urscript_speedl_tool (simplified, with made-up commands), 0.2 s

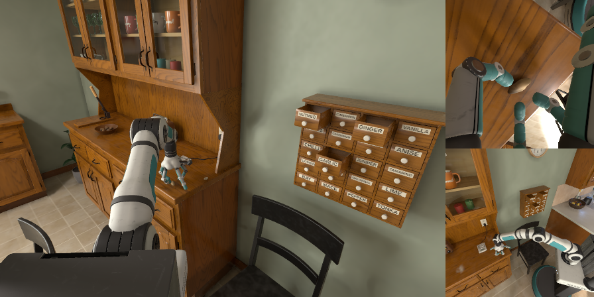R -259 682 1081, 0 100 0, -93 0 -38, 41, tips 0 -29 133, 113 -37 129, 17 23 133, -17 23 133, -113 -36 129. Camera 709, 0 42 91, 100 0 0

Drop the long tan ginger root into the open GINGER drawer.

speedl(in_tool([-0.005, 0.002, 0.005, 0.00, 0.00, 0.00]), a=5)
rq_move(190)
set_thumb([0.000, 0.000, 0.000])
set_index([0.000, 0.000, 0.000])
set_middle([0.000, 0.000, 0.000])
set_ring([0.000, 0.000, 0.000])
set_little([0.000, 0.000, 0.000])
